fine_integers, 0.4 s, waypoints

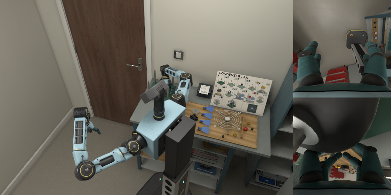R 367 -540 50, -37 25 -89, -32 -94 -13, 25, tips 17 -25 130, 19 16 130, -19 8 128, -19 -8 128. L 340 321 313, 0 0 -100, 0 -100 0, 112, tips 19 66 131, 19 -66 131, -19 -66 131, -19 66 131. Base. Camera -515 736 1457, 49 -54 -69, -77 -64 -4
36742,-53967,5006,-28440,4319,6189,2537,1715,-2548,12979,1857,1609,12978,-1857,845,12817,-1857,-792,12814,34014,32095,31342,-31403,5,27,11170,1857,6607,13106,1857,-6607,13105,-1857,-6608,13105,-1857,6608,13105,0,0,0

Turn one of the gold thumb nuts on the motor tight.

36624,-54211,5074,-28457,1729,6474,464,1876,-140,12119,1857,-1777,11001,-1857,-2102,10974,-1857,2106,10971,33915,32118,31366,-31406,3,15,11170,1857,6611,13104,1857,-6607,13105,-1857,-6607,13105,-1857,6614,13101,-12,-6,0
